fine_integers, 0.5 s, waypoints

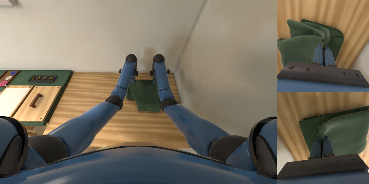R 628 -135 950, -4 0 -100, -100 1 4, 11. L 630 49 949, -3 1 -100, 100 -1 -3, 9. Base. Head 0 57. Camera 100 0 1607, 54 0 -84, 0 -100 0
62823,-13543,94969,21900,-22118,-428,1104,63010,4908,94922,-22130,-21908,312,933,0,0,0,23,10011

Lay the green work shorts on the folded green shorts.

64164,-13637,94097,21888,-22105,-449,652,64392,4884,94078,-22086,-21862,410,606,0,-19,-2,30,10009
